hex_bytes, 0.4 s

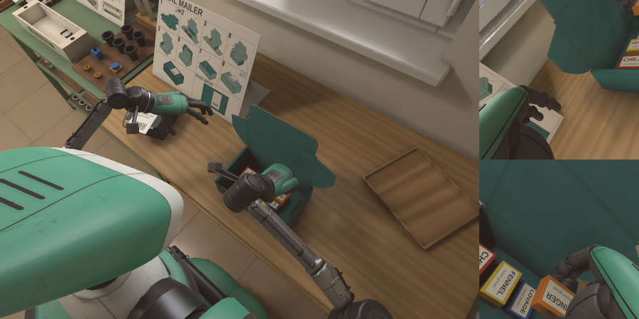R 24 762 351, 9 100 -1, 63 -5 77, 36, tips 15 20 124, 24 70 125, 6 71 125, -10 42 56, -22 42 51. L -219 743 559, 17 98 5, -95 18 -24, 96, tips 16 3 124, 21 -98 126, 0 -119 121, -12 -99 122, -28 -98 106. Base. Camera 870, -8 86 51, 100 9 0

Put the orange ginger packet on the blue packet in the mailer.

8A58639CE800800800C80800800800800800800800800800800800800800800800800800800800800800006800800800800800800800800800800800800800800800800800800
